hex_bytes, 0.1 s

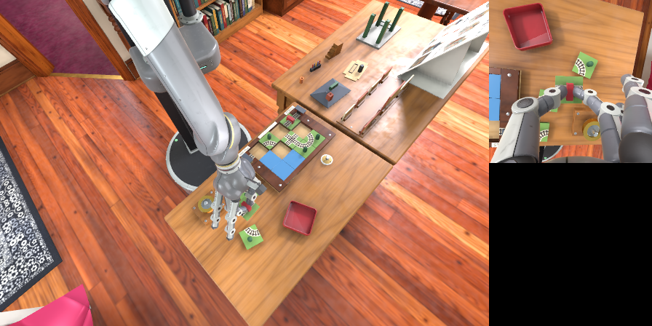R -58 654 190, 14 95 -29, -66 -13 -74, 7, tips 0 -18 175, 30 98 175, 0 13 178, -30 103 173. Base. Camera 753, -8 89 45, 100 9 0

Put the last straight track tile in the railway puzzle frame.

77D7137A67E37F2812FFF800800800800800800800800800800800800800800800
